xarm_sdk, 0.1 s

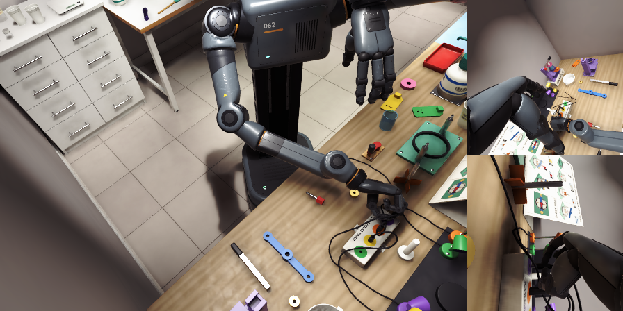R 669 175 64, 80 14 -58, 7 94 33, 0, tips 16 33 108, 25 54 109, 6 45 63, -14 43 56. L 510 47 461, 0 0 -100, -100 0 0, 96, tips 17 13 122, 29 -106 123, 6 -107 125, -18 -107 121. Base. Camera 996 -217 911, -60 -2 -80, 11 99 -12
right.set_servo_cartesian([668.9, 175.2, 64.3, 150.5, 48.3, 153.0])
right.set_gripper_position(3)
right.move_thumb(16.1, 32.7, 107.7)
right.move_index(24.6, 54.1, 109.2)
right.move_middle(5.6, 45.0, 63.2)
right.move_ring(-13.6, 42.8, 56.2)
left.set_servo_cartesian([509.8, 46.9, 461.1, 180.0, 0.0, -90.0])
left.set_gripper_position(850)
left.move_thumb(16.9, 12.6, 122.0)
left.move_index(29.1, -106.0, 123.5)
left.move_middle(5.6, -106.9, 124.6)
left.move_ring(-18.0, -107.0, 121.0)
base.move(0.0, 0.0, 0.0)

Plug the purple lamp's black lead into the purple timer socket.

right.set_servo_cartesian([668.3, 175.9, 60.1, 150.5, 48.4, 153.1])
right.set_gripper_position(5)
right.move_thumb(18.1, 38.4, 105.3)
right.move_index(24.6, 48.1, 105.8)
right.move_middle(5.6, 45.0, 63.6)
right.move_ring(-13.4, 42.4, 56.6)
left.set_servo_cartesian([509.7, 46.9, 461.1, 180.0, 0.0, -90.0])
